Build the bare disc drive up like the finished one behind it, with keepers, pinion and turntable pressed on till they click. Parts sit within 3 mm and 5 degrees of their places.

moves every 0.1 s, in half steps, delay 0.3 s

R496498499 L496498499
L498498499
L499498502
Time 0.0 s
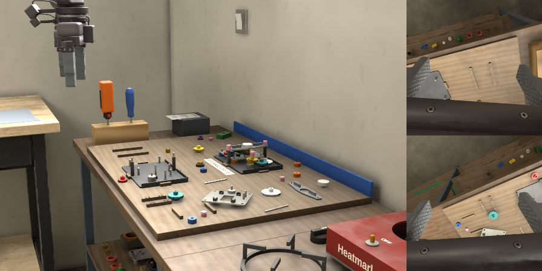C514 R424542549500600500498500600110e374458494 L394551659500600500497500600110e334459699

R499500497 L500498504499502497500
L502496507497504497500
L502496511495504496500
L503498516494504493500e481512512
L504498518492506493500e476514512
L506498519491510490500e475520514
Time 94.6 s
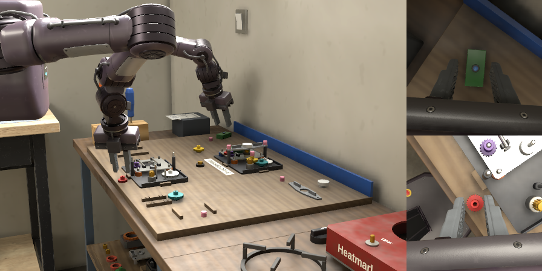C514 R440611601505594534599500487024e468514518 L514605723526591533579500438040e426521684

hold
hold
hold
hold
R499480497
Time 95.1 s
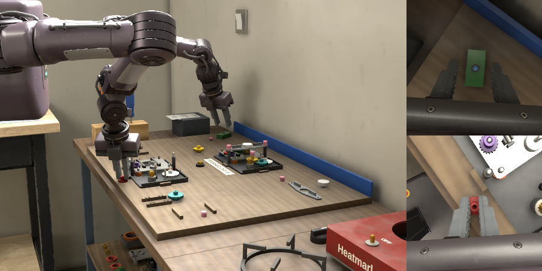C514 R441614601505594534599500486010e468516518 L514605723526591533579500438040e426521684

R498456499
R501428509
R503410520
R509432540e495454526
R513470561
R519504575
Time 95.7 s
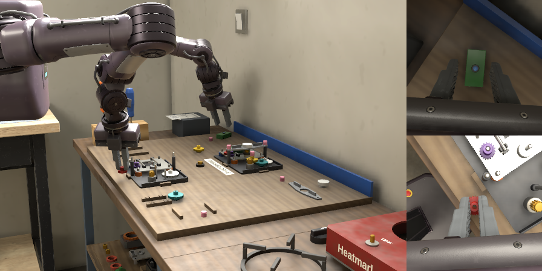C514 R441602603505594534599500486010e467507518 L514605723526591533579500438040e426521684

R519526575
R513530552
R505522526
R500514506
R498508499
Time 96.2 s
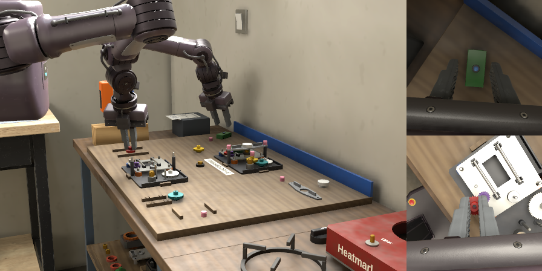C514 R445600621504594533599500486010e467508534 L514605723526591533579500438040e426521684

R499506497
R499504497
hold
hold
hold
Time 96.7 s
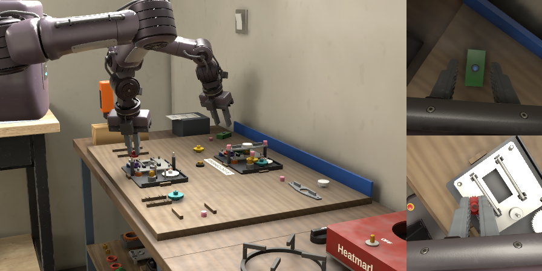C514 R446603623505594534599500486010e467509535 L514605723526591533579500438040e426521684

R499500497
R500504500
R500506500
R498508499
R497508497
R497508497
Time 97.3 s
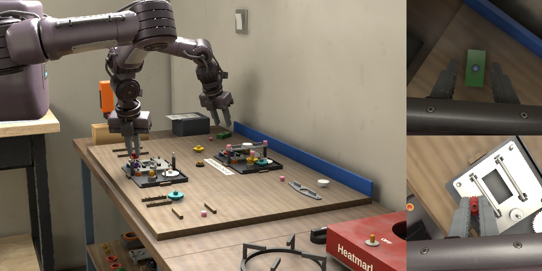C514 R446604623505594534599500486010e467510535 L514605723526591533579500438040e426521684

R499508497
R499508497
R499508497
R498510499
R498510499
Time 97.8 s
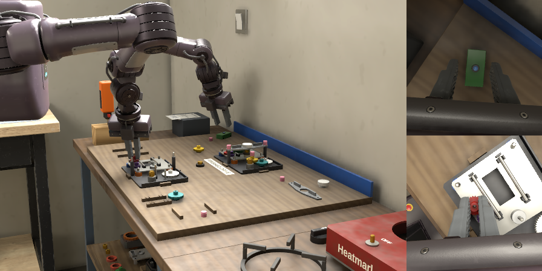C514 R446607623505594534599500486010e467512536 L514605723526591533579500438040e426521684

R499508497
R499504497
R499502497
hold
hold
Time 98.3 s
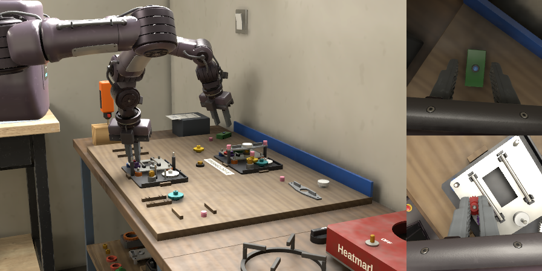C514 R446609623505594534599500486010e467513536 L514605723526591533579500438040e426521684

R499498497
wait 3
R499500497500500500510 L497510497
R499500497500500500505 L500524496
L500532494
L500532496502502501460
L497524497
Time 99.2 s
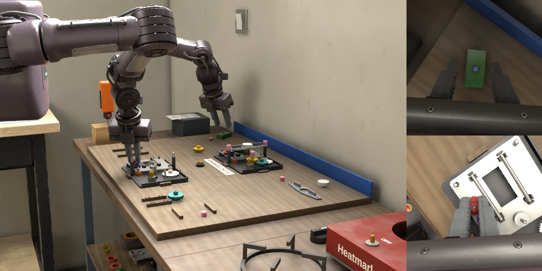C514 R446609623505594534599500486013e467513536 L515608723526591533579500438040e427523683

L497512497
R496496499
L495498496
hold
hold
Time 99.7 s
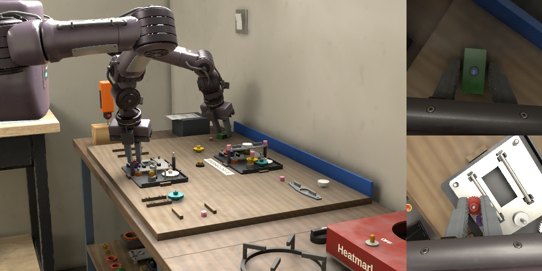C514 R446609623505594534599500486015e467513536 L515614723526591533578501438029e428527680

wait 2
R500482496 L494482493
R503462493 L490468488
R512450475500498500500 L473468464500502500500
R520450452500496500509 L456480434500506500500e451484552
R536468428500492500500 L447484414500510500500
R547492409500488500500 L440488403500514500500
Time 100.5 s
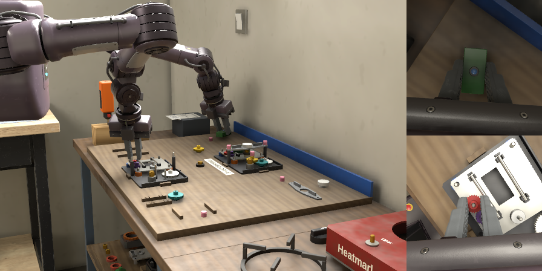C514 R447604622504594534599500487015e467509532 L514610721526591533578500437027e424522686

R553506398500486500500 L438492398500516500500
R553510398500486500500e480498394 L439494396499516502500
R550510401500484500500e473496402 L438494398497516501500
R550508401500484500500e467500411 L436494397497518501500
R549508403500486500500e464502420 L436494397499520502500
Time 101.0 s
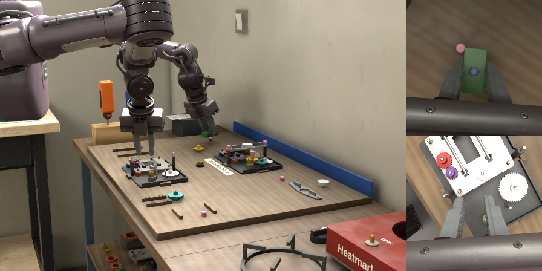C514 R459599600501594534600500496024e464506504 L499607696530590530570500429027e410519698

R548508407500488500500 L436494397500520500500
R542506422500490500500 L438494398500518500500
R531506439 L438494398499518502500
R522504459498496499500 L437496399499518502500e530494483
R512502475 L437494399500516500500e544484474
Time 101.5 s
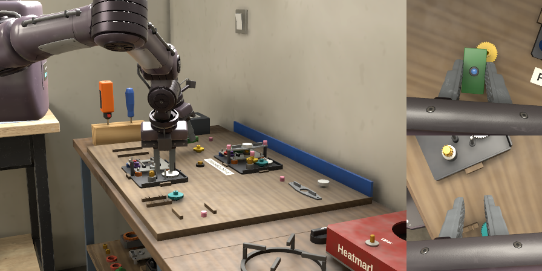C514 R472602575497594534600500509024e456506485 L483606671535590525558500418027e406519700

R504500489 L437492399500516500500e559458456
L439492400499514502500e570438439
R498498499 L444494415499510502500e567442429
L454496429500508500500e554458437
L468502454e537480454
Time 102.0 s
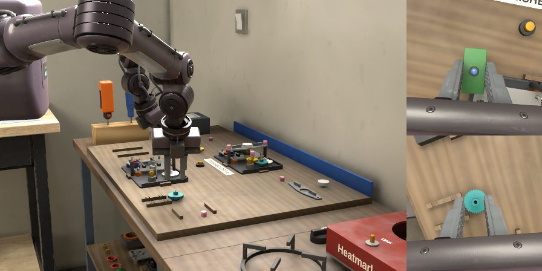C514 R477603565496594534599500512024e452507479 L464604640539590518542500409027e419511690

L483506477e521490472
L492510493e510492485
L496510499e505494493
L497506501500502500500e501496498
hold
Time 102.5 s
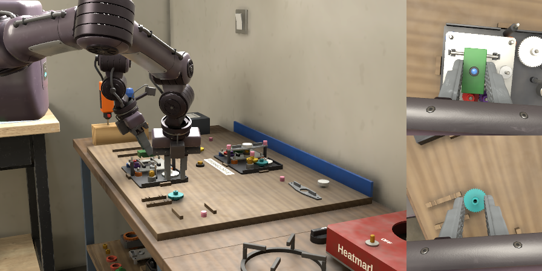C514 R478603565496594534599500512024e452507479 L456604626539591516538500407027e429504677

hold
hold
hold
L500500500
R499500502 L501500503
L500500504
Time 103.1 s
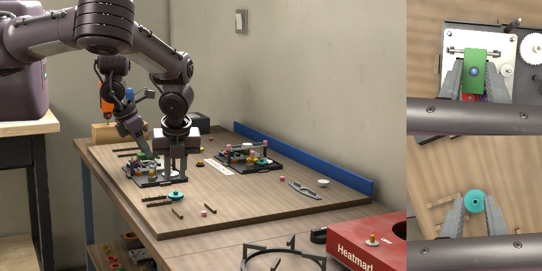C514 R477603565496594534599500512024e452507479 L456606626539591516537500407027e429503677

hold
R497498501
hold
hold
R497498501 L496500500
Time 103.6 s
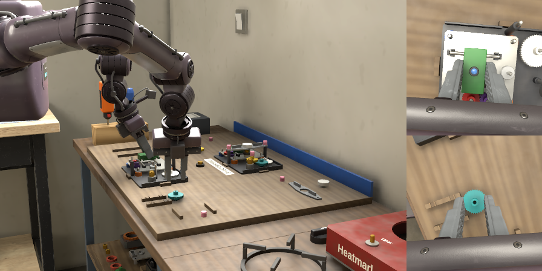C514 R478603565496594534599500512024e452507479 L456606626539591516537500407027e429503677

L497504501
L497506501
L498506499
L498506499
L497506501
L497506501
L497508501
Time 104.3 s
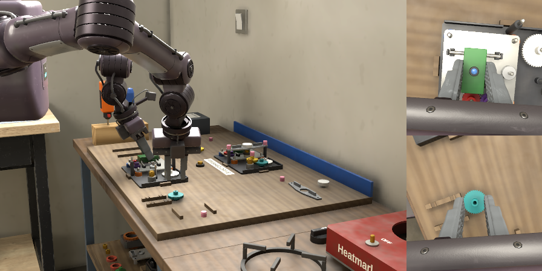C514 R478603565496594534599500512024e452507479 L456608626539591516537500407027e429505677

hold
L498500499
hold
hold
R498500499 L498500499500500500510
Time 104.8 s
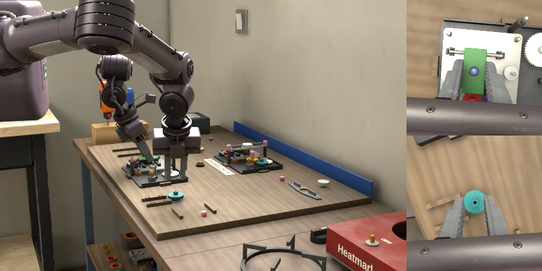C514 R478603565496594534599500512024e452507479 L456609627539591516537500407027e429506677

R497512501 L498500499500500500507
R497526501
R498534499
R497534501502500501476 L497498501
R497526501
R497516501501500498500
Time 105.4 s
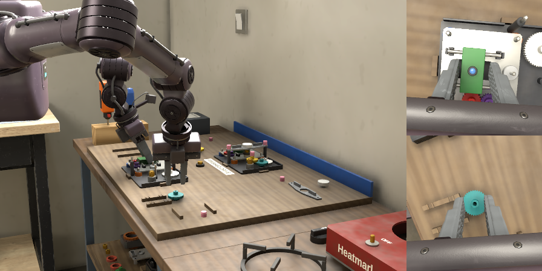C514 R478607565496594534599500512024e453508480 L456609626539591516537500407037e430506677

R498506499
hold
L500498500
hold
hold
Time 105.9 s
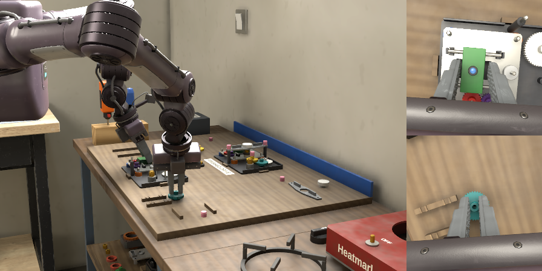C514 R478612565496594535599500512011e454511481 L456609626539591516537500407034e430505677

hold
R497484503 L499480502
R493466512 L503464508500504500500
R485462546 L518462526498518499500
R478468581e535482560 L532468546497534501490
R475474600e542484582 L541482560499548504500
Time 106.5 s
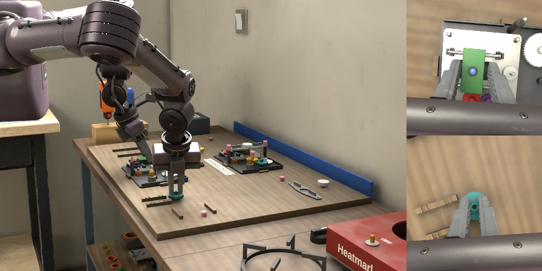C514 R478611565496594535599500512011e454511480 L456607627539591516537500407034e429504677

R476474604 L545494562499556504500
R475478595 L545498556501560503500e416528558
R476480585500500500500 L544496553501566503500e427534545
R484488560 L542498552501568503500e451534528
R489498534 L542498554501568503500
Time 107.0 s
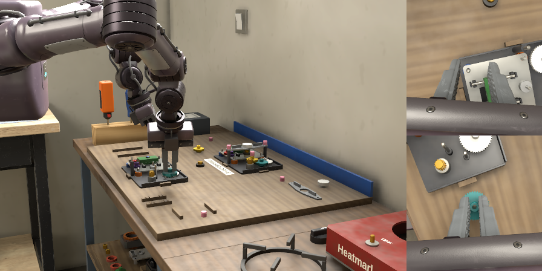C514 R473603587496594534599500512011e462506496 L466601639540592501504499400033e407503697

R495504513 L540498553504568501500
R498508499 L542498554504566501500
R500508496 L543498557504564501500
R499504497 L543498561504562501500e555500474
L540498558504552501500
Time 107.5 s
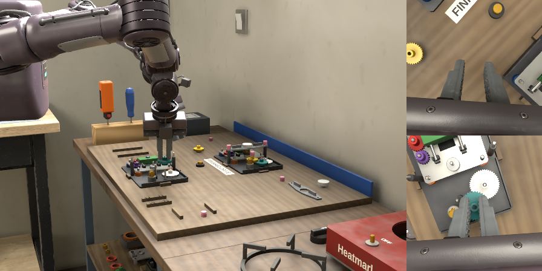C514 R469601602496594534599500512011e466506509 L478601655531593479444500417024e396509703

L535500549502540501500
L521504534502526501500
L510512514502512501500
L501512503
hold
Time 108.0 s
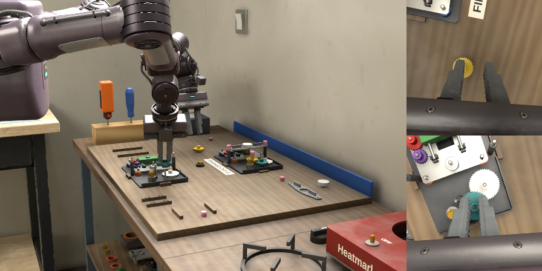C514 R469602602496594534599500512011e466507509 L491601672514594468409500459024e410507696

L498498499501500498500
hold
hold
hold
hold
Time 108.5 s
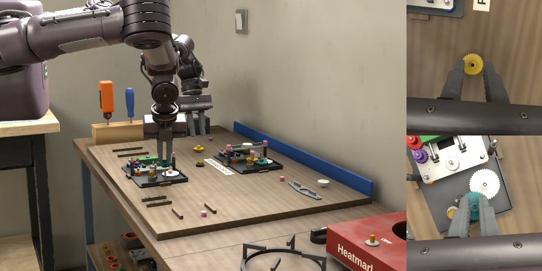C514 R469602602496594534599500512011e466507509 L492603673513594468407500462024e411508696

R500500496 L498496495
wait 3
R500500496
R500504496
R500506496
R499508497
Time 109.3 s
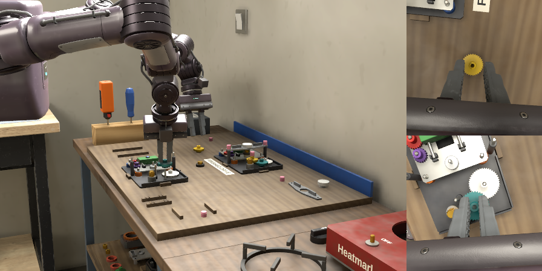C514 R469602601496594534599500512011e466507509 L492603673513594468408500462024e411508696

R499508497
R497508497
R497510497
R500512496
R500510496
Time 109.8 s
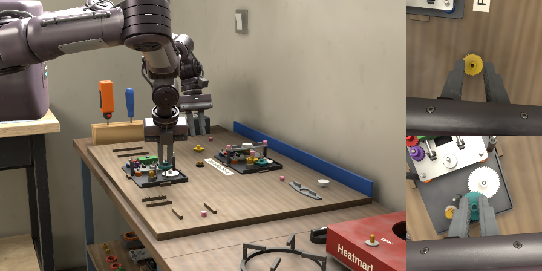C514 R469604601496594534599500512011e466508509 L492603673513594468408500462024e411508696

R499508497
R499508497
R499508497
R499510497
R499510497
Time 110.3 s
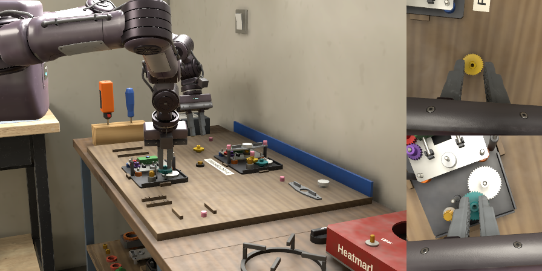C514 R469607601496594534599500512011e466510509 L492603673513594468408500462024e411508696

R499508497
R499508497
hold
hold
R499500497500500500510 L500512496
